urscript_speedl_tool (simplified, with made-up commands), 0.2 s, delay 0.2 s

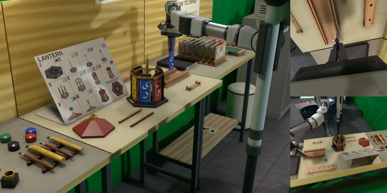R 146 527 1989, 2 100 -1, -82 2 57, 7. Base. Camera 677, 0 38 93, 100 0 0

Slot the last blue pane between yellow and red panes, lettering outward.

speedl(in_tool([0.020, -0.011, -0.122, 0.00, 0.00, -0.13]), a=5)
rq_move(255)
set_base([0.000, 0.000, 0.00])
